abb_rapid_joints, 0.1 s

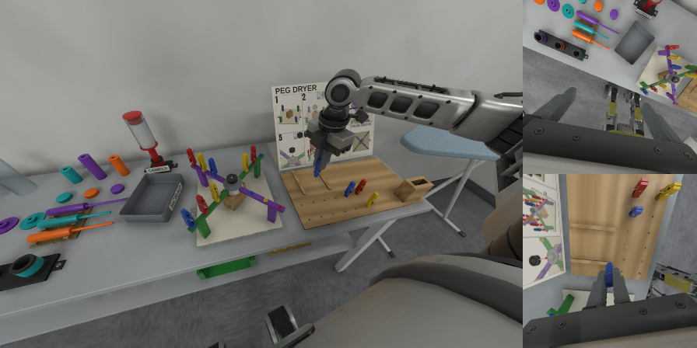R joints 80 73 -80 111 88 -92 -61, 393 -344 137, -1 0 -100, -99 -15 1, 11. L joints 142 37 -116 79 -52 106 -142, 437 230 424, 0 0 -100, 0 -100 0, 110. Torso joints 379. Base. Head -24 45. Camera 114 -33 475, 65 -29 -71, -41 -91 0
T_ROB_R: MoveAbsJ [79.8,73.3,-79.5,110.9,87.7,-92.2,-61.4], vmax, fine, tool0;
T_ROB_R: g_MoveTo 11.3;
T_ROB_L: MoveAbsJ [141.9,36.6,-116.3,78.8,-52.2,105.5,-142.2], vmax, fine, tool0;
T_ROB_L: g_MoveTo 110.0;
Set_torso [379.4];
Set_base [0.0,0.0,0.0];
Set_head [-24.0,44.9];

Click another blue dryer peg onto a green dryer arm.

T_ROB_R: MoveAbsJ [81.5,64.2,-78.2,104.3,87.3,-94.7,-65.6], vmax, fine, tool0;
T_ROB_R: g_MoveTo 0.3;
T_ROB_L: MoveAbsJ [142.0,36.6,-116.3,78.8,-52.1,105.5,-142.2], vmax, fine, tool0;
Set_base [0.1,0.0,0.0];
